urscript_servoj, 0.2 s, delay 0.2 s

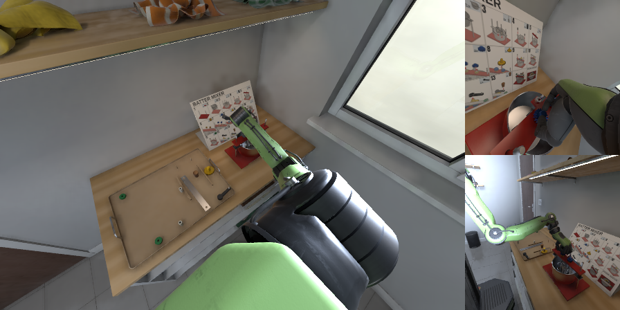R joints 19 36 85 -90 65, 506 -500 158, 0 -2 -100, 29 -96 2, 4, tips 17 33 106, 19 59 107, 7 45 63, -10 43 56. Torso joints 808. Base. Head -41 53. Camera 103 -46 756, 46 -40 -79, -65 -76 0
servoj([0.3239, 0.6342, 1.4851, -1.5748, 1.1390])
rq_move(244)
set_thumb([0.017, 0.033, 0.106])
set_index([0.019, 0.059, 0.107])
set_middle([0.007, 0.045, 0.063])
set_ring([-0.010, 0.043, 0.056])
set_torso([0.808])
set_base([0.000, 0.000, 0.0000])
set_head([-0.7128, 0.9192])

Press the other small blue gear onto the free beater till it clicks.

servoj([0.3302, 0.6269, 1.4493, -1.5565, 1.1304])
rq_move(255)
set_thumb([0.018, 0.043, 0.101])
set_index([0.020, 0.047, 0.102])
set_ring([-0.010, 0.042, 0.056])
set_torso([0.795])
set_base([0.000, 0.000, -0.0001])
set_head([-0.7114, 0.9193])
